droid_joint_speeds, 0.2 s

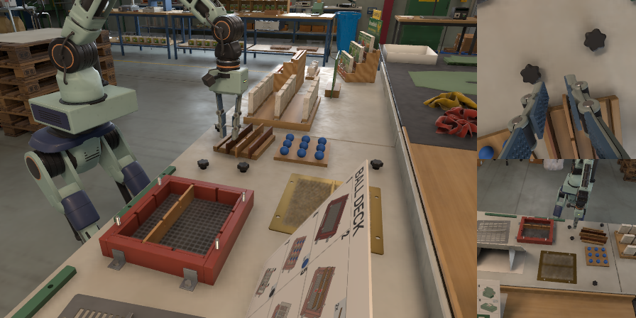R joints -19 33 -10 96 6 51 88, 539 104 123, 0 -1 -100, -99 -16 0, 25. Torso joints 338. Base. Camera 1030 -649 500, -46 76 -46, 85 52 0

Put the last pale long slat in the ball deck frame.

[-0.52, 0.08, 0.01, -0.18, -0.02, 0.10, 0.63, 0.82, 0.000, 0.000, 0.000, 0.00]
